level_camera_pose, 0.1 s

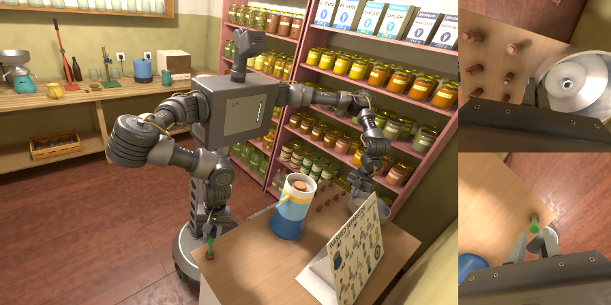R 12 692 529, 0 100 0, -100 0 -3, 34. L 696 759 861, 0 100 0, 63 0 -77, 3. Base. Camera 1685, 6 55 83, 99 -11 0
R503673382500600500400500497034 L674690465500600500563500423003 B500500500

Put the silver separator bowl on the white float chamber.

R503673382500600500400500498034 L674689465500600500563500423000
